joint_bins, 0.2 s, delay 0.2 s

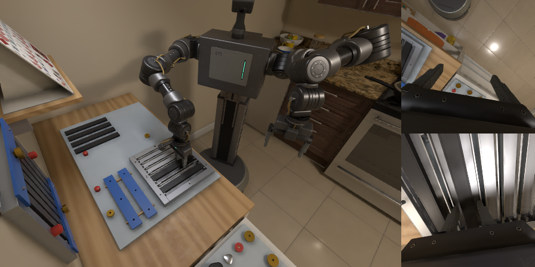R joints 93 2 -112 74 -70 9 7, 565 -53 891, -1 0 -100, -41 -91 0, 41. L joints 133 38 -131 102 -72 30 147, 517 345 1119, 0 0 -100, 0 100 0, 110. Torso joints 758. Base. Camera 1106 262 1621, -69 -28 -66, -41 91 4

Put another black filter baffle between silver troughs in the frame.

134 134 131 136 124 130 129 95 128 128 128 128 128 128 128 255 128 128 128 128
